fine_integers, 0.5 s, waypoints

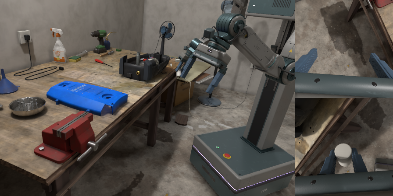R 319 -430 670, 37 -22 -90, -93 -7 -36, 30. L 671 239 856, 44 0 -90, 23 -97 11, 110. Camera 1095 790 1087, -37 -83 -41, -92 38 8
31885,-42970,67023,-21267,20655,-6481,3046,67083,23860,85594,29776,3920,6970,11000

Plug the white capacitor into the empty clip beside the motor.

37089,-53823,77854,-27562,15001,-11762,34,67076,23833,85632,29766,3921,6983,11000
